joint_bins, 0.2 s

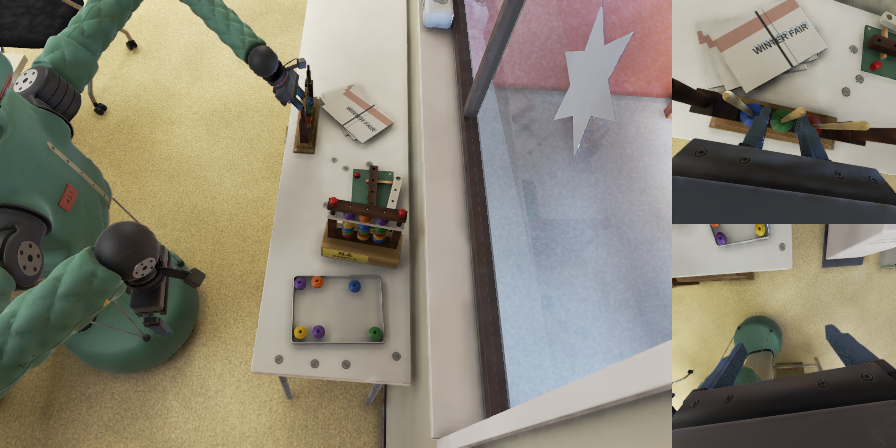R joints 7 118 20 128 128 -92 42, 470 -402 385, 0 0 -100, 0 -100 0, 110. L joints 111 66 -117 120 65 -55 53, 769 347 93, 57 -9 -82, -16 -99 0, 38. Torso joints 456. Base. Camera 731 -736 1221, 7 49 -87, 99 -10 3

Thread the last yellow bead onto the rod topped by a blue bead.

128 128 128 128 128 128 128 255 130 130 130 130 131 125 126 111 128 128 128 128
